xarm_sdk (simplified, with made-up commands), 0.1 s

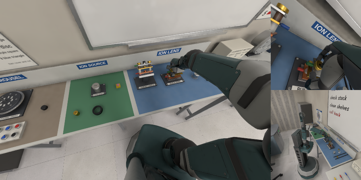R 491 143 89, 2 0 -100, 96 28 2, 20, tips 17 24 106, 18 73 108, 6 44 74. Base. Head 23 58. Camera 4 201 547, 49 20 -85, 38 -92 0
arm.set_servo_cartesian([490.7, 142.8, 89.2, 179.0, 0.1, 106.4])
arm.set_gripper_position(175)
arm.move_thumb(17.3, 23.6, 106.1)
arm.move_index(17.5, 73.1, 107.9)
arm.move_middle(6.2, 43.6, 74.1)
base.move(0.0, 0.0, 0.0)
head.move(22.6, 58.0)

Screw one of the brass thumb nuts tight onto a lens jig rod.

arm.set_servo_cartesian([491.0, 127.3, 89.2, 179.0, 0.1, 104.4])
arm.set_gripper_position(165)
arm.move_thumb(17.0, 23.3, 106.3)
arm.move_index(16.9, 70.7, 107.4)
arm.move_middle(6.2, 43.5, 74.1)
base.move(0.0, 0.0, -0.1)
